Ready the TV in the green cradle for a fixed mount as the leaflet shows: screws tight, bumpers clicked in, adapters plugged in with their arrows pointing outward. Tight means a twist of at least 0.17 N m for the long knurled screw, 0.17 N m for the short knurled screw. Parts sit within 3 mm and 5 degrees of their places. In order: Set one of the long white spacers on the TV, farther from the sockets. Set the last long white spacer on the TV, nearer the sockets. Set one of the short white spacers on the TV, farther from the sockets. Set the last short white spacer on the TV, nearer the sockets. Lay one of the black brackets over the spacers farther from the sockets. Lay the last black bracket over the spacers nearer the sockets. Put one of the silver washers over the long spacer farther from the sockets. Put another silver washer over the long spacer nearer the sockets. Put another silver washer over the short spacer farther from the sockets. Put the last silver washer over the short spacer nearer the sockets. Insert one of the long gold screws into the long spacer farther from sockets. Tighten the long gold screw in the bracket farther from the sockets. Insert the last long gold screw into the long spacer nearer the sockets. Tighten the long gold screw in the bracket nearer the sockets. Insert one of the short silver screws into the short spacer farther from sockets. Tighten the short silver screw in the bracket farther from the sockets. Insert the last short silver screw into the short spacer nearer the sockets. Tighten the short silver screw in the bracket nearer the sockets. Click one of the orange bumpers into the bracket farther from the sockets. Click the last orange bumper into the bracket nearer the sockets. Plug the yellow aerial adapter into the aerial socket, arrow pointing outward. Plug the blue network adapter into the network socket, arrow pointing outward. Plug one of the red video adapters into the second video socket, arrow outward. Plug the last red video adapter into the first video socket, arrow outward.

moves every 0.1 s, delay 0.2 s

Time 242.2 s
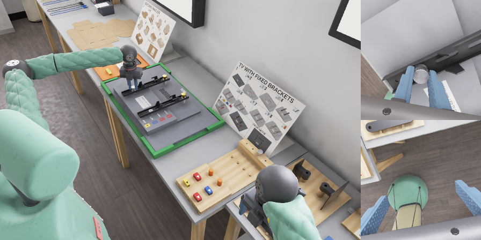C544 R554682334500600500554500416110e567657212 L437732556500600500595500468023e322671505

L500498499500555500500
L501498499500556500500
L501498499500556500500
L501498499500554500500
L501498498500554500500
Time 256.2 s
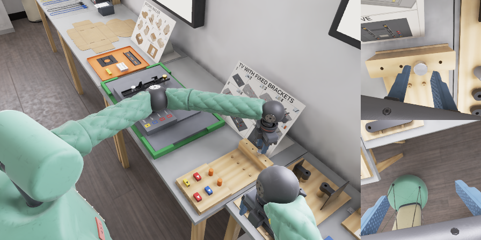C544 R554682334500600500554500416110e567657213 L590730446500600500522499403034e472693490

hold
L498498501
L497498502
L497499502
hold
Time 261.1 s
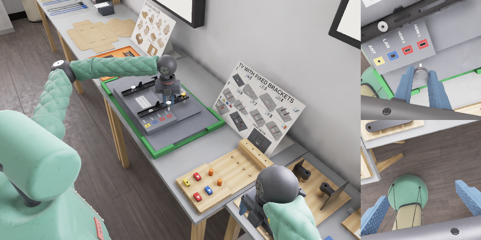C544 R554682334500600500554500416110e566657212 L485713503501600500600499500023e365681520

L458500521500484500500
L470504515500489500500
L483508508500495501500
L494506502500498501500
hold
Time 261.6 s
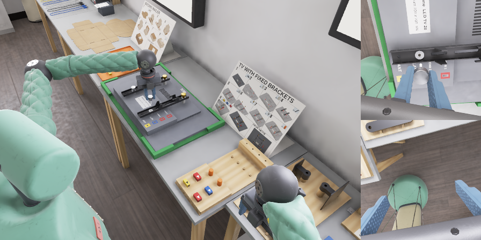C544 R554682334500600500554500416110e566657212 L465715514500600500597500526023e340676513

hold
hold
hold
hold
L500498498
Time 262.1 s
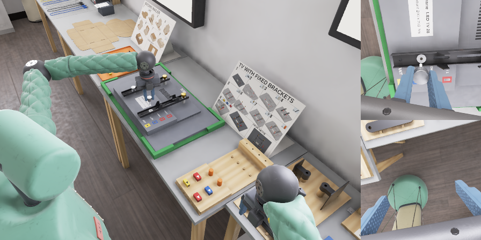C544 R554682334500600500554500416110e567657213 L464716515500600500596500527023e338676513

L501498497
L501498497
hold
L500498498
hold
L500500499
L499508499501500499500
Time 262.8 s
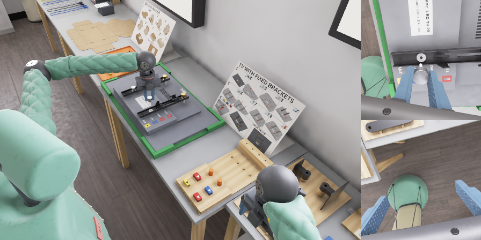C544 R554682334500600500554500416110e567657213 L464716514500600500596500527023e339676513

L499515499
L499517499
L500516499
L500512499
L500507499
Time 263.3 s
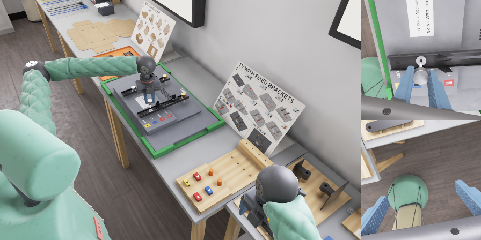C544 R554682334500600500554500416110e567657212 L464722514500600500596499527023e338677513

L500505499
L500505498
hold
hold
L499498499
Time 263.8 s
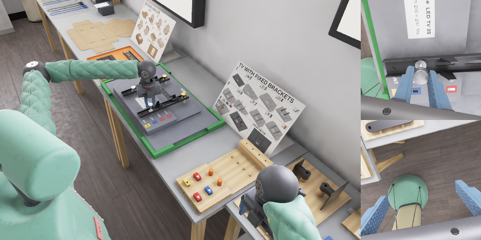C544 R554682334500600500554500416110e567657213 L464728514501600500596499527023e338678513

hold
hold
L500499499
L500503499
L500506499
L500506499
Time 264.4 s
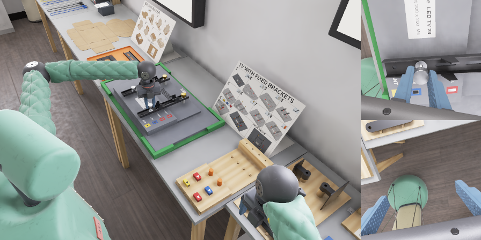C544 R554682334500600500554500416110e567657213 L464728514500600500596499527023e338678512

L500504499
hold
hold
L500499498500522500500
L500499498500544500500
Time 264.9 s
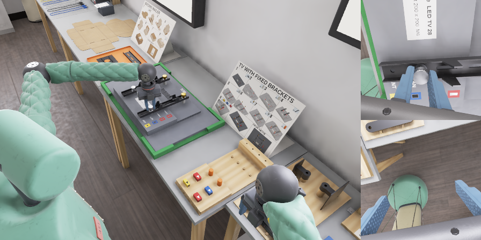C544 R554682334500600500554500416110e567657213 L464731515500600500596500527023e338678512

L500499498500553500500
L500499499500553500500e504500502
L500499499500554500500
L500499498501553500500
L500499498501554500500
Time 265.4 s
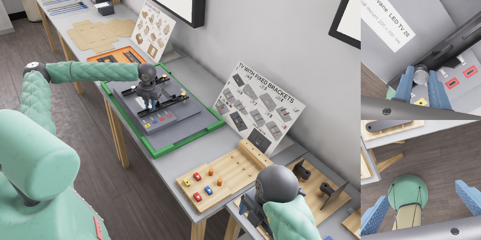C544 R554682334500600500554500416110e567657212 L464731515500600500586500449023e338678512

L500499498500553500500
L500499498500554500500
L500499498501553500500
L500499498501554500500e506498503
L500499498501553500500
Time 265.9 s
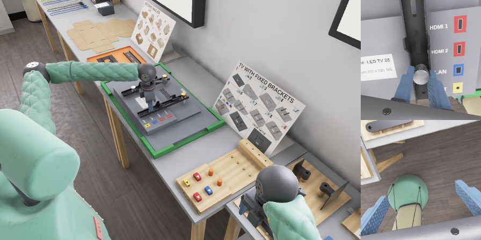C544 R554682334500600500554500416110e567657212 L464731515500600500513500401023e337679512

L500499498501555500500
L500499498501555500500
L500499498500553500500
L500499498500554500500
L500499498500553500500
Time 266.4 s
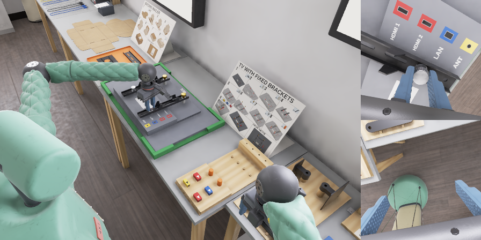C544 R554682334500600500554500416110e567657213 L464731515500600500424500435023e338678512

L500499498500554500500
L500499498500552500500
L500499498500553500500
L500499498500553500500e504499502
L500499498500552500500
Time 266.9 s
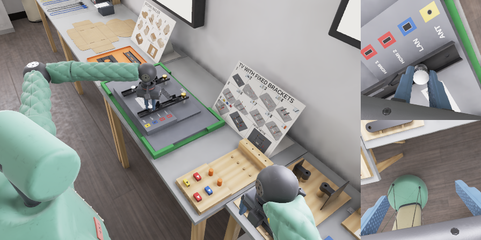C544 R554682334500600500554500416110e567657213 L464731515500600500408500539023e338679513

L499499498500553500500
L499499498500550500510
L499499498500530500508
L499499498500511500500
hold
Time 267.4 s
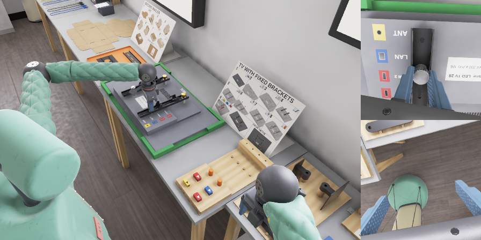C544 R554682334500600500554500416110e567657212 L464731515500600500477500597023e338678513

L500498499500496500500
L500498499500477500500
L500498499500456500500
L499498499500447500500
L500498499501446500500
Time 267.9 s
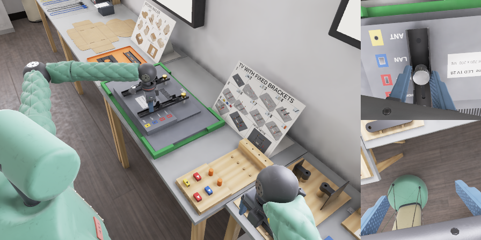C544 R554682334500600500554500416110e567657212 L464732514500600500467500594031e338678513

L500498499501447500500e505498503
L500498498500445500500
L499497499500445500500
L499499499500445500500
L500499499500446500500
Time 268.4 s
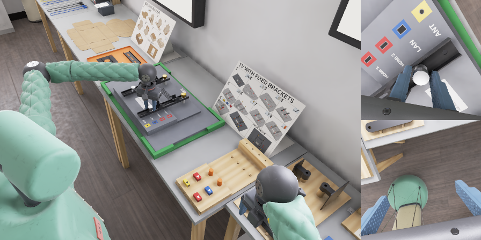C544 R554682334500600500554500416110e567658213 L464731514500600500403500522031e338678513

L500498499500446500500
L500498498500445500500
L499498498500445500500
L500498499500445500500
L500498499500446500500
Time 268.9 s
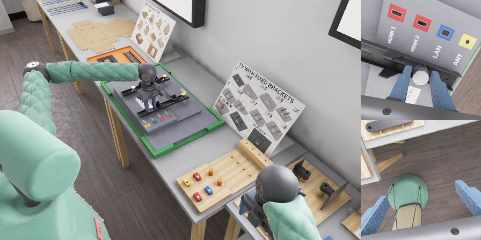C544 R554682334500600500554500416110e567657213 L464732514500600500439500421031e338678513

L500499499500446500500
L499499499500446500500e505498502
L499498499500446500500
L499497498501445500500
L500499498500445500500
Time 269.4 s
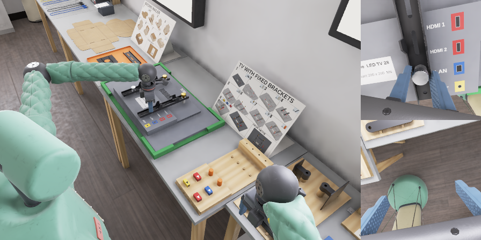C544 R554682334500600500554500416110e567657213 L464732514500600500526500403031e338678513

L500498499500446499500
L500498499500445500500
L499499499500445500500
L500499499500446500500
L500498499500445500500
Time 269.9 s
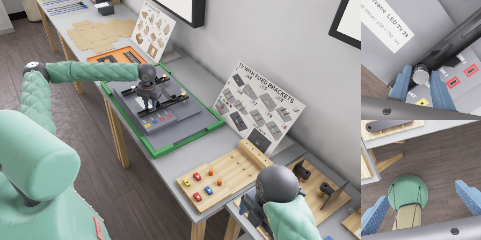C544 R554682334500600500554500416110e567657213 L464731514500600500596500473031e338678512

L500498499500446500500e504500502
L499498499500445500500
L499498499500446500500
L500498498501449500500
L500498498501469500500
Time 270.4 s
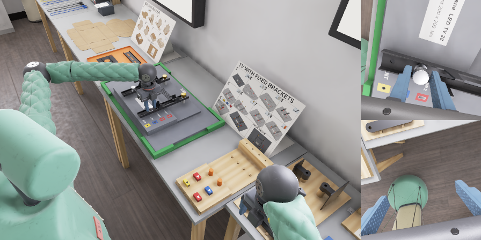C544 R554682334500600500554500416110e567657212 L464732515500600500565500576031e338678512

L500499499500489500500
hold
L499498499500500500483
hold
hold
